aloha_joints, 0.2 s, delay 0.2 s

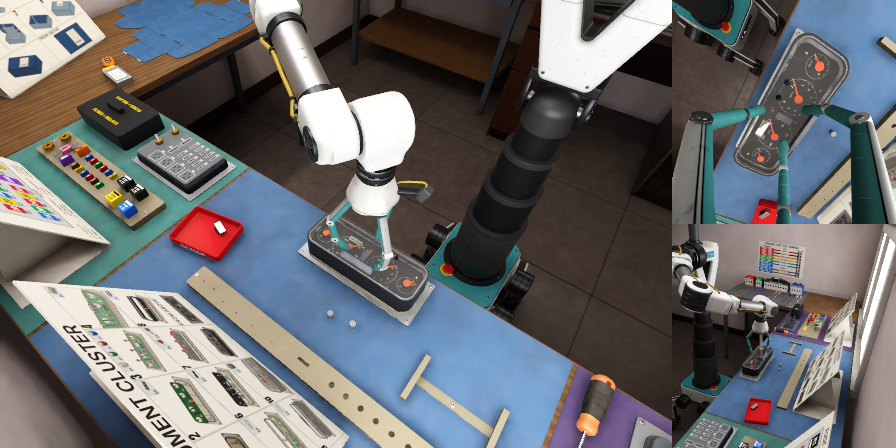R joints 81 46 -101 104 -101 74 -121, 447 -149 76, 0 0 -100, 100 2 0, 64, tips 0 -39 199, 33 18 198, -33 18 198. Torso joints 396. Base. Camera 811 62 684, -49 -38 -79, -62 78 0
[1.422, 0.809, -1.768, 1.821, -1.767, 1.295, -2.107, 0.36, 0.000, -0.039, 0.199, 0.033, 0.018, 0.198, -0.033, 0.018, 0.198, 0.396, 0.000, 0.000, 0.000]

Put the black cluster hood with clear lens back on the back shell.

[1.385, 0.794, -1.785, 1.792, -1.802, 1.257, -2.104, 0.15, 0.000, -0.023, 0.196, 0.011, 0.007, 0.195, -0.013, 0.008, 0.195, 0.395, 0.000, 0.000, 0.000]
